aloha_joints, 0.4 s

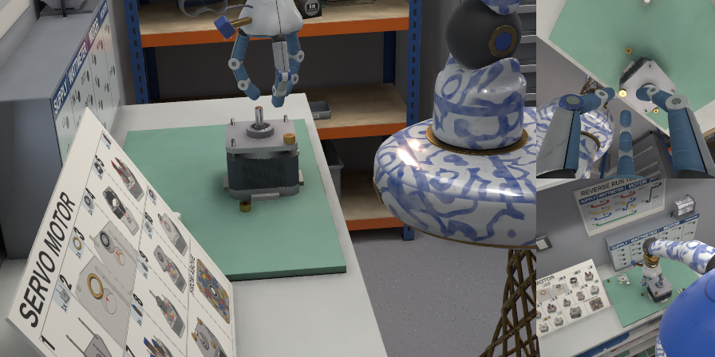R joints -16 -1 -5 122 -1 58 88, 388 59 188, 3 0 -100, 22 -97 1, 36, tips 0 -26 147, 22 13 146, -22 13 146. Torso joints 536. Base. Camera 451 1180 583, -4 -90 -43, -100 7 -5
[-0.278, -0.016, -0.092, 2.125, -0.012, 1.009, 1.538, 0.25, 0.000, -0.026, 0.147, 0.022, 0.013, 0.146, -0.022, 0.013, 0.146, 0.536, 0.000, 0.000, 0.000]

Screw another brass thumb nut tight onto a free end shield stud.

[-0.278, 0.098, -0.057, 1.998, 0.000, 1.027, 0.878, 0.25, 0.000, -0.026, 0.147, 0.022, 0.013, 0.146, -0.022, 0.013, 0.147, 0.536, 0.000, 0.000, 0.000]
